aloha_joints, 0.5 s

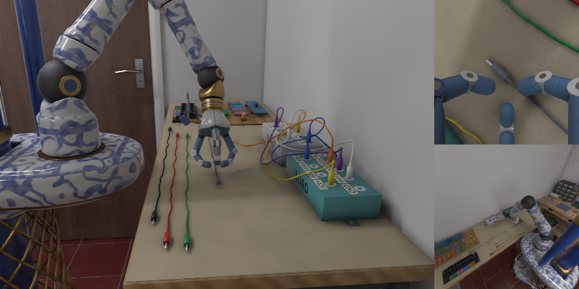R joints -35 32 -22 124 -34 39 -47, 425 -32 884, 2 -54 -84, -2 84 -54, 28, tips 0 -22 133, 19 11 132, -19 11 133. Torso joints 538. Base. Camera 361 -862 1215, 8 95 -31, 100 -8 0
[-0.609, 0.564, -0.382, 2.160, -0.585, 0.683, -0.826, 0.20, 0.000, -0.022, 0.133, 0.019, 0.011, 0.132, -0.019, 0.011, 0.133, 0.538, 0.000, 0.000, 0.000]

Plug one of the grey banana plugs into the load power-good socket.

[-0.558, 0.623, -0.402, 2.156, -0.608, 0.622, -0.835, 0.20, 0.000, -0.022, 0.133, 0.020, 0.011, 0.132, -0.020, 0.011, 0.133, 0.538, 0.000, 0.000, 0.000]
